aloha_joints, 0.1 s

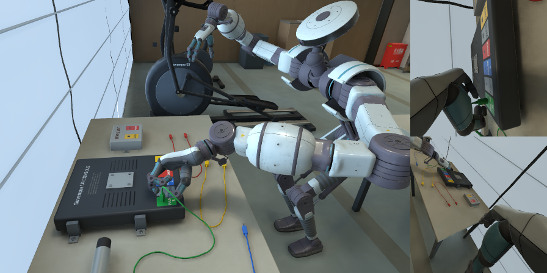R joints 126 82 -57 118 -80 81 -171, 603 -382 289, 0 0 -100, 87 50 0, 119, tips 21 -14 152, 30 130 154, 6 130 154. L joints 122 66 -90 101 29 -49 5, 908 472 90, 50 65 -57, -80 59 -4, 10, tips 24 -37 133, 26 -80 135, 9 -54 92. Torso joints 270. Base. Camera 947 1106 635, -22 -85 -48, -97 22 5
[2.132, 1.148, -1.568, 1.762, 0.506, -0.853, 0.095, 0.08, 0.024, -0.037, 0.133, 0.026, -0.080, 0.135, 0.009, -0.054, 0.092, 2.199, 1.433, -1.000, 2.065, -1.395, 1.420, -2.980, 1.00, 0.021, -0.014, 0.152, 0.030, 0.130, 0.154, 0.006, 0.130, 0.154, 0.270, 0.000, 0.000, 0.000]

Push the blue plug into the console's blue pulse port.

[2.133, 1.150, -1.565, 1.778, 0.504, -0.866, 0.100, 0.08, 0.024, -0.037, 0.133, 0.026, -0.080, 0.135, 0.009, -0.055, 0.092, 2.199, 1.434, -1.000, 2.065, -1.395, 1.420, -2.980, 1.00, 0.021, -0.014, 0.152, 0.030, 0.130, 0.154, 0.006, 0.130, 0.155, 0.270, 0.000, 0.000, 0.000]
